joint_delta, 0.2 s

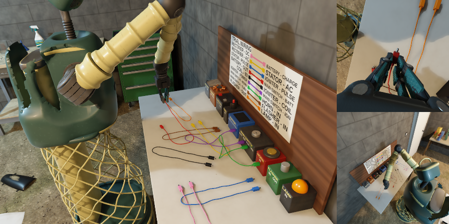R joints 126 0 51 124 -73 -41 4, 466 129 128, 0 0 -100, 99 16 0, 13. Torso joints 704. Base. Camera 355 -1246 850, 8 86 -51, 99 -14 -9

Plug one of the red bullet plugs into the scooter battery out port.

R507464544454556475574487 B500500500
